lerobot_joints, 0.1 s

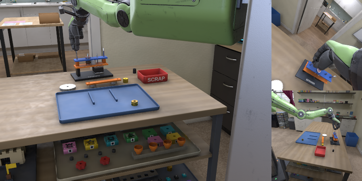R joints 53 20 48 -68 20, 714 -399 1001, 0 0 -100, 85 -53 0, 6, tips 14 34 124, 24 57 126, 6 54 125, -10 40 60. Torso joints 785. Base. Camera -135 445 1245, 51 -78 -36, -84 -54 -1
{"j1.pos": 53.2, "j2.pos": 19.9, "j3.pos": 48.4, "j4.pos": -68.0, "j5.pos": 19.7, "grip.pos": 6, "thumb_x.pos": 13.7, "thumb_y.pos": 34.4, "thumb_z.pos": 124.1, "index_x.pos": 23.9, "index_y.pos": 56.7, "index_z.pos": 126.1, "middle_x.pos": 6.4, "middle_y.pos": 53.6, "middle_z.pos": 124.6, "ring_x.pos": -9.9, "ring_y.pos": 40.2, "ring_z.pos": 59.9, "t1.pos": 784.9, "forward.pos": 0.0, "left.pos": 0.0, "turn_left.pos": 0.0}

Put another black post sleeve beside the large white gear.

{"j1.pos": 53.2, "j2.pos": 19.4, "j3.pos": 51.2, "j4.pos": -70.7, "j5.pos": 19.2, "grip.pos": 0, "thumb_x.pos": 15.7, "thumb_y.pos": 42.0, "thumb_z.pos": 122.1, "index_x.pos": 22.7, "index_y.pos": 50.5, "index_z.pos": 123.8, "middle_x.pos": 6.3, "middle_y.pos": 51.8, "middle_z.pos": 123.9, "ring_x.pos": -9.9, "ring_y.pos": 40.7, "ring_z.pos": 58.3, "t1.pos": 784.8, "forward.pos": -0.1, "left.pos": 0.0, "turn_left.pos": 0.0}
